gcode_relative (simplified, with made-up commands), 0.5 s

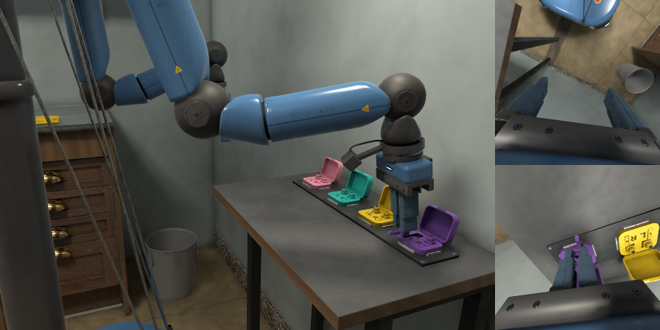R 472 -486 54, 16 -5 -99, 29 96 0, 11. L 400 136 96, 0 0 -100, -19 98 0, 94. Base. Camera -99 -914 358, 48 83 -29, 87 -50 1

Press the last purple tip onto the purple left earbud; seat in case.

T1 G91 G1 X37.3 Y0.1 Z-9.2 A0.0 B0.3 C7.8 S0.0
